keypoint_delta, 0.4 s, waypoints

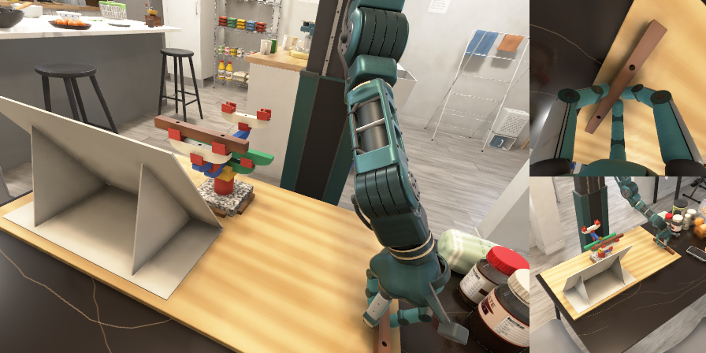R 247 412 249, 0 100 0, -93 0 37, 17, tips 0 -22 152, 12 7 149, -12 7 150. Base. Camera 444, 6 54 84, 99 -12 0

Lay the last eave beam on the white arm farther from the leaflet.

R501492498485500508513499497t500516493i489494494m512493493 B500500500
